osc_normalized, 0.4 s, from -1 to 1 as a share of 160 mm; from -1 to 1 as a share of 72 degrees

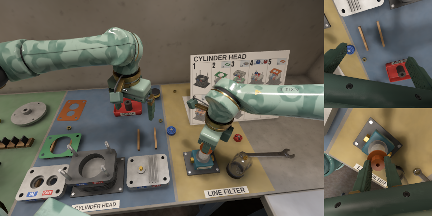R 421 -27 126, 0 -1 -100, 97 -24 0, 24. L 421 223 203, 0 0 -100, 6 100 0, 110. Base. Head 19 47. Camera 125 26 583, 65 22 -73, 33 -95 0

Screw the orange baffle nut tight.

[-0.001, -0.006, -0.001, 0.004, -0.001, -0.710, 1.00, 0.000, 0.000, 0.000, 0.000, 0.000, 0.000, -1.00, 0.000, 0.000, 0.000, 0.000, 0.000]
